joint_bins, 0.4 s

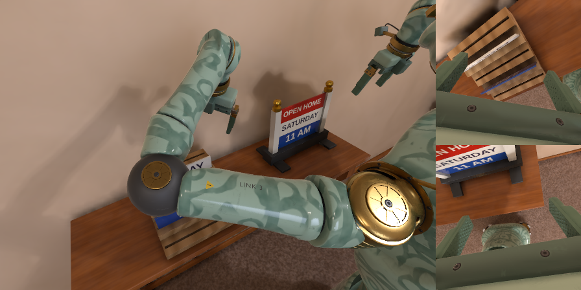R joints 124 49 -71 128 -122 125 32, 443 -177 304, 33 7 -94, 9 -99 -4, 110. L joints 134 66 -89 112 -130 125 -40, 515 343 304, 33 8 -94, -63 -73 -28, 110. Torso joints 185. Base. Camera 1 511 638, 74 -27 -61, -40 -91 -8

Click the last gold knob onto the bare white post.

done
